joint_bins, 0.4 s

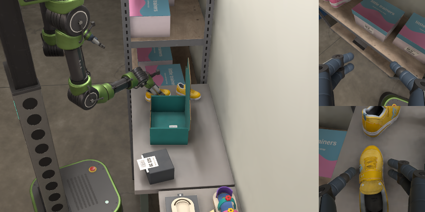R joints -25 -4 85 34 -37 87, 533 -16 38, 59 -5 -81, -8 -100 0, 61, tips 0 -40 146, 12 38 147, -12 39 147. L joints 66 -8 96 53 -100 28, 370 490 87, 62 16 -77, 26 -97 0, 70, tips 0 44 146, 12 -43 147, -12 -43 147. Torso joints 763. Base. Camera -181 -1601 1438, 31 69 -65, 91 -41 0

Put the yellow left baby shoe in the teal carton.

129 130 124 131 130 124 57 128 133 127 128 125 127 128 125 127 128 128 128 128 128 128 143 128 128 128 128 128 128 128 128 128 128 128 128 128
